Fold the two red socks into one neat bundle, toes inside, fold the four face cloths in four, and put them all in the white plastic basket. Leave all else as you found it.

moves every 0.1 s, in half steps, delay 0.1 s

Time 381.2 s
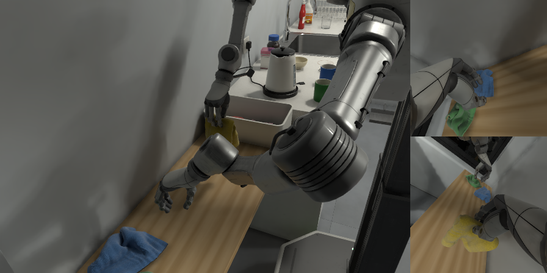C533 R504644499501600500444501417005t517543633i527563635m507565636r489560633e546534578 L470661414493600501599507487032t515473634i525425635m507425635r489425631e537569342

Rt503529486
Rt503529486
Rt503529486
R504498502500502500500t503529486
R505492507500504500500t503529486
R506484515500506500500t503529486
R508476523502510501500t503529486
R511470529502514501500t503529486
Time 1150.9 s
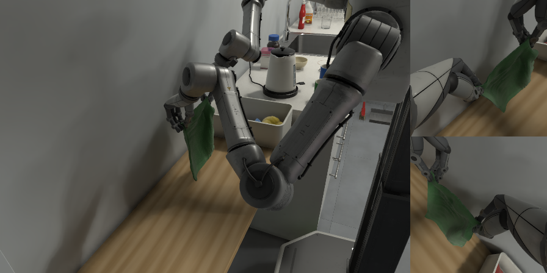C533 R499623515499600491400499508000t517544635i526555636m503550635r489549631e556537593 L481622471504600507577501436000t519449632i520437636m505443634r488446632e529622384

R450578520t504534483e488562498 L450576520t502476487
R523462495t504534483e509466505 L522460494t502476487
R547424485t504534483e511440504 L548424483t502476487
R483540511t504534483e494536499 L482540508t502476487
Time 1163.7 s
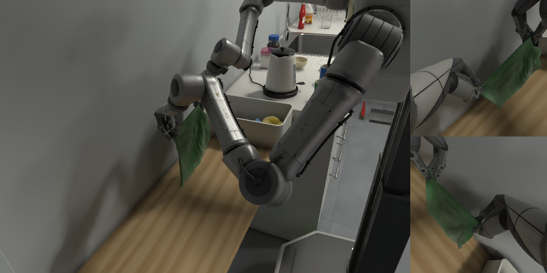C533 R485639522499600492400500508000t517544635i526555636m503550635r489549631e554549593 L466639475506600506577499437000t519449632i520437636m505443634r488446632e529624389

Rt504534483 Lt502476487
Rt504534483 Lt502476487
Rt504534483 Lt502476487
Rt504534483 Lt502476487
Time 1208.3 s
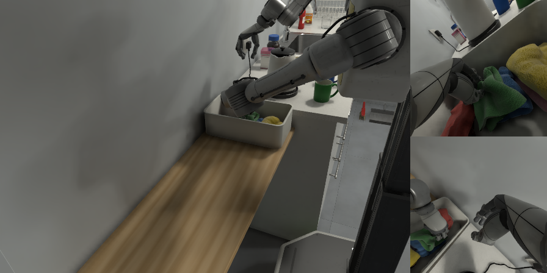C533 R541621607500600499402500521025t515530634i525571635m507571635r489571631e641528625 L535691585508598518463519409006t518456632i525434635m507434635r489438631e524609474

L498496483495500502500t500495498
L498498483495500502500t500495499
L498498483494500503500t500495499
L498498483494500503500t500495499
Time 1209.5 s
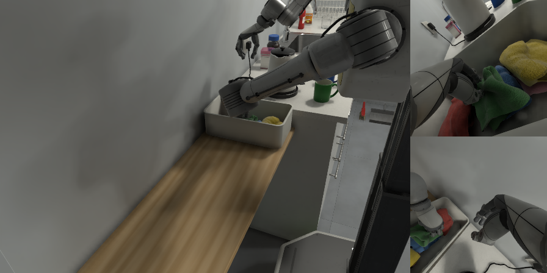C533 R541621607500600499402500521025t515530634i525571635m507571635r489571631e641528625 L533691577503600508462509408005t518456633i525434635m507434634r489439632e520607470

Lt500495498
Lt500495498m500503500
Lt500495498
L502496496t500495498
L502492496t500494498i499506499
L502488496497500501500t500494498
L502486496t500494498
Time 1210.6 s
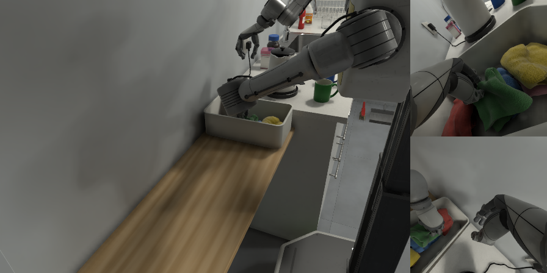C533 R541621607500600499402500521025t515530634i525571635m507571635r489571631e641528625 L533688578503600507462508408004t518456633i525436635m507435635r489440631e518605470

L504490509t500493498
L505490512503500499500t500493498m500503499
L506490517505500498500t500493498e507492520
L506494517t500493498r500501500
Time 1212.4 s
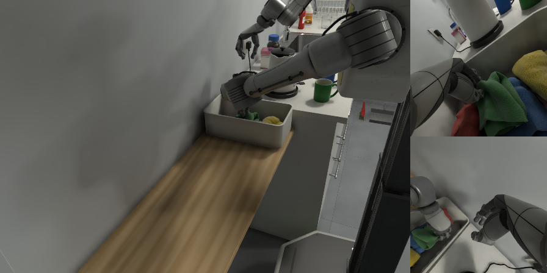C533 R541621607500600499402500521025t515530634i525571635m507571635r489571631e641528625 L535687588507599515462516409004t518456633i525436635m506436635r489441631e524605478

L501504494t503475488i497516494m500509496
L501506494t501485493i498510496m500504497r500496500
L501506494t498504499i499498499m500496499r500491500
L501504494t497517501i500490500m500490500r500487500
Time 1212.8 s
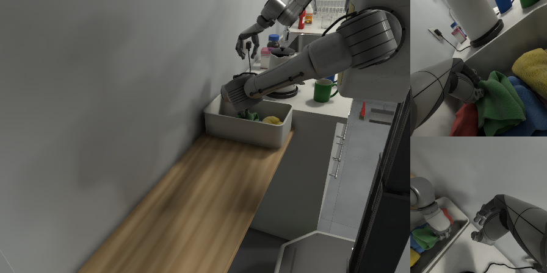C533 R541621607500600499402500521025t515530634i525571635m507571635r489571631e641528625 L535688588506599516463517409003t518455633i525437635m507435635r489439631e525606478

Lt497519502i500488501m500490501r500488500
L501498494t497516502i500490501r500492500
Lt499506500i500496500
L501496494t500501500
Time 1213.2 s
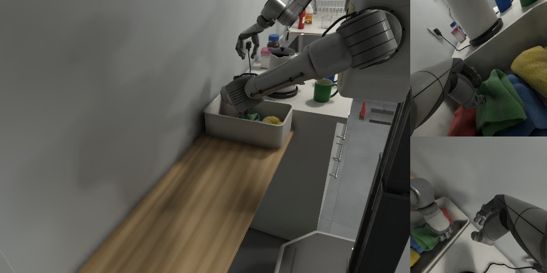C533 R541621607500600499402500521025t515530634i525571635m507571635r489571631e641528625 L535689587506599516463517409032t515473634i525425636m507425636r489426631e525607477

L501494494i500501500
L501488494
L503482495m500501500
L503476495
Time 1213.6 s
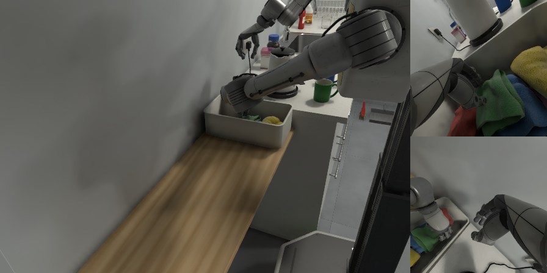C533 R541621607500600499402500521025t515530634i525571635m507571635r489571631e641528625 L534688587506599516463517409032t515473634i525425636m507425636r489425631e523606476

L503474495
L501470494
L501468494498500499500
L501464494497500501500
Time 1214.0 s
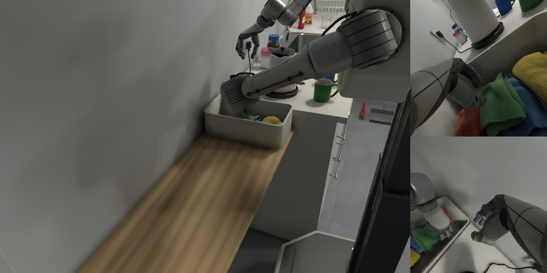C533 R541621607500600499402500521025t515530634i525571635m507571635r489571631e641528625 L534683586506599516463517409031t515473634i525426636m507426636r489425631e520604474

L501462494
L500456491497498501500e480476496
L502452488497498501500e476472494
L501448485496498503500
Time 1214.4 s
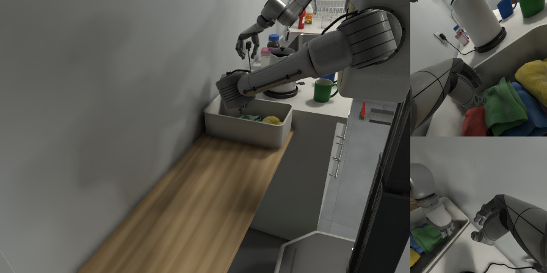C533 R541621607500600499402500521025t515530634i525571635m507571635r489571631e641528625 L534675586505599514464515408031t515473634i525426636m507426636r489425631e515600472

L500446484496496503500
L499450481496496500500
Rt500498500i500502500m500502500r500503500 L499452477496496500500t500501500i500498500m500498500r500498500
Rt499495500i500506500m500505500r500506500 L496454470496492500500t499505500i500495500m500495500r500495500
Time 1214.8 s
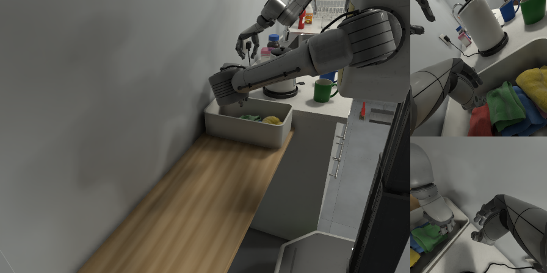C533 R541621607500600499402500521025t515530634i525571635m507571635r489571631e641528625 L534666583504599511465512407031t515473634i525426636m507426636r489425631e512596469

Rt499491500i500509500m500509500r500509500 L494458460496486500500t499508500i500492500m500492500r500492500
Rt498490500i500511500m500510500r500510500 L489462446495482502500t498510500i500490500m500490500r500490500
Rt498489500i500511500m500511500r500511500 L485462435495482502500t498511500i500489500m500489500r500489500
Rt498489500i500511500m500511500r500511500 L483464427496482500500t498511500i500489500m500489500r500489500
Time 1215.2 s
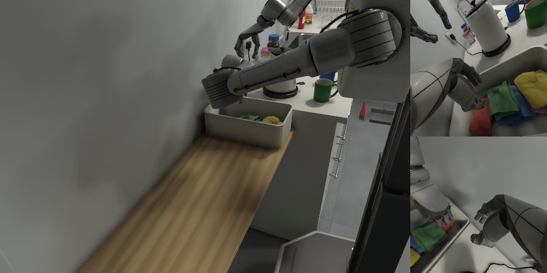C533 R541621607500600499402500521044t514521634i525581636m507581635r489582631e641528625 L531656574502600508476508403050t513482634i525416636m507416636r489415632e505595458

Rt498489500i500511500m500511500r500511500 L483470420496482500500t498511500i500489500m500489500r500489500
Rt498489500i500511500m500511500r500511500 L482476417495480502500t498511500i500489500m500489500r500489500
Rt498489500i500511500m500511500r500511500 L483482415493480501500t498511500i500489500m500489500r500489500
Rt498489500i500511500m500511500r500511500 L481486414496478500500t498511500i500489500m500489500r500489500
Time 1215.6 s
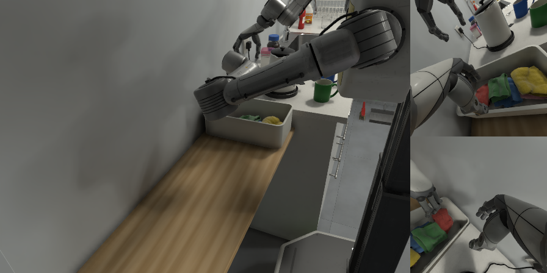C533 R541621607500600499402500521072t511507634i525596636m507595635r489596631e641528625 L527650557500600505490505401078t511496634i525402636m507402636r489401632e501597442

Rt498489499i500511500m500511500r500511500 L481490414496474500500t498511499i500491500m500489500r500490500
Rt498489499m500511500r500511500 L480492412496472500500t499509498i500492499m500491499r500491500e497510426
Rt499491499i500507499m500509500r500508500 L480492412496472498500t499505499i500495499e500506425
Rr500505500 L481494410496472498500e506508423
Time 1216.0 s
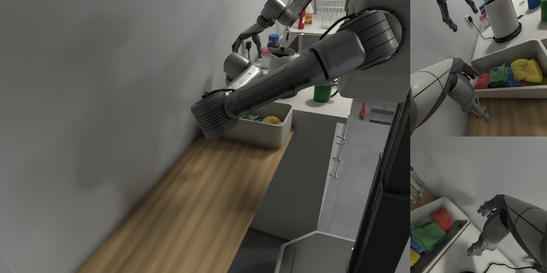C533 R541621607500600499402500521097t509495634i525608636m507608635r489608631e641528625 L523648542499600503506503400101t509508634i525390636m507390636r489390632e501599429

L482496408496472500500e509508421
L481498410496472500500e511506422
Ri500501500 L480498412497474501500e515504424
L483500415497476501500e515502426
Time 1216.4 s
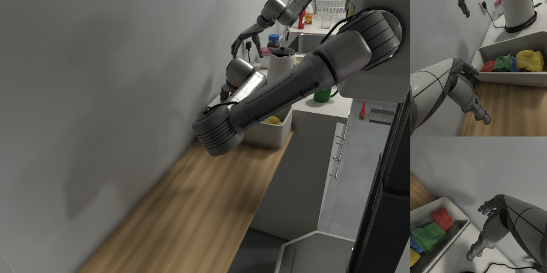C533 R541621607500600499402500521104t509490633i525612635m507613635r488613631e641528625 L518646521500600501529502404104t509510633i525387635m507388635r489387632e503601408

L483500418498476499500
L483500422498478499500
L482500424498480499500
L485502428498482499500
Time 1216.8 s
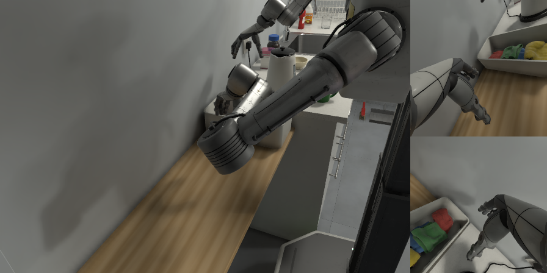C533 R541621607500600499402500521104t509490633i525613635m507613635r488613631e641528625 L514646505500600501545501411104t509510633i525387635m507388635r489387632e508601393

L485502432497482501500
L485500435497484501500
L485498439500484500500e518480446
L488500443500486500500
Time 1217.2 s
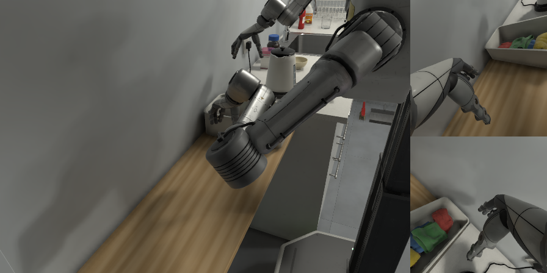C533 R541621607500600499402500521104t509490633i525613635m507613635r488613631e641528625 L510647491500600500556500417104t509510633i525387635m507388635r489387632e512599380

L489500446500486500500
L490500451500486500500
L491498454500488500500
L491498458499490502500
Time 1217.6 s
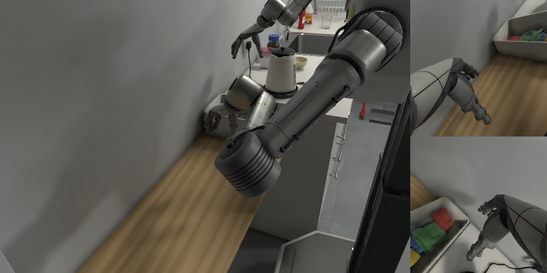C533 R541621606500600499402500521104t509490633i525613635m507613635r488613631e641528625 L507647480500600501564500423104t509510633i525387635m507388635r489387632e517596371

L491500466500490500500
L497500480
L500500491
hold
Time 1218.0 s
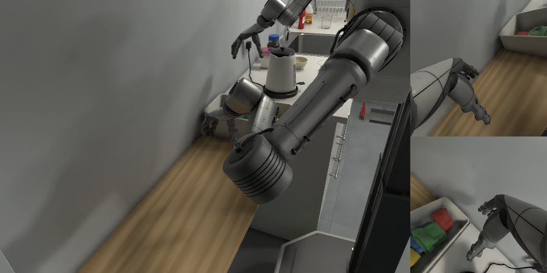C533 R541620606500600499402500521104t509490633i525613635m507613635r488613631e641528625 L506647475500600501568500427104t509510633i525387635m507388635r489387632e519594367

hold
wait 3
L503500499
hold
hold
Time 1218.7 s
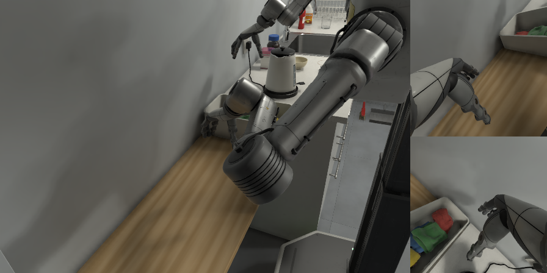C533 R541620606500600499402500521104t509490633i525613635m507613635r488613631e641528625 L506647475500600500568500426104t509510633i525387635m507388635r489387632e519595367

L501498498
hold
hold
hold
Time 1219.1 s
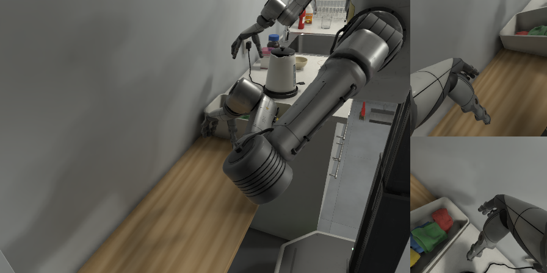C533 R541621606500600499402500521104t509490633i525613635m507613635r488613631e641528625 L506647475500600500568500427104t509510633i525387635m507388635r489387632e519595367

hold
hold
hold
hold
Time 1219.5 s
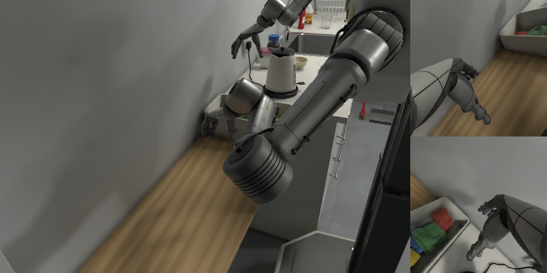C533 R541621606500600499402500521104t509490633i525613635m507613635r488613631e641528625 L506647475500600500568500426104t509510633i525387635m507388635r489387632e519595367

done
